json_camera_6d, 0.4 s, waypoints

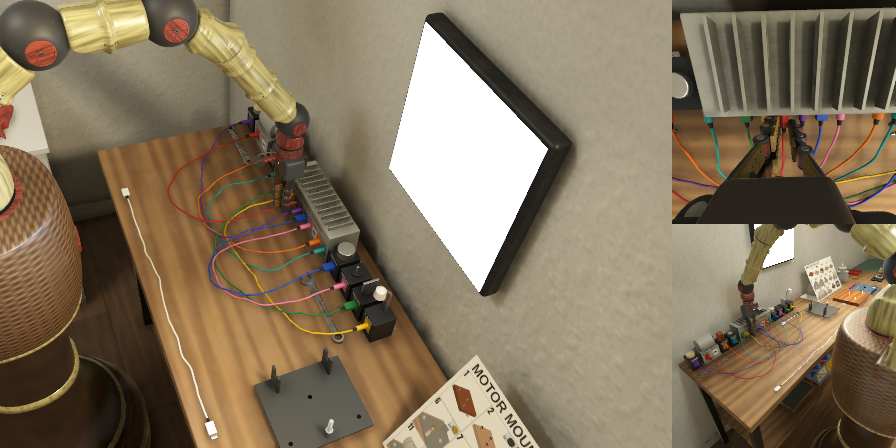R -138 -57 1717, -13 67 73, 44 70 -56, 12. Base. Camera 1290, 12 -67 -73
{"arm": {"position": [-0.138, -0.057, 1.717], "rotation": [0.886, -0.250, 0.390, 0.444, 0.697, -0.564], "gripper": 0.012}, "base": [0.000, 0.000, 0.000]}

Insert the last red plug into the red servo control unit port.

{"arm": {"position": [-0.119, -0.065, 1.721], "rotation": [0.889, -0.267, 0.372, 0.445, 0.696, -0.563], "gripper": 0.000}, "base": [0.000, 0.000, 0.000]}
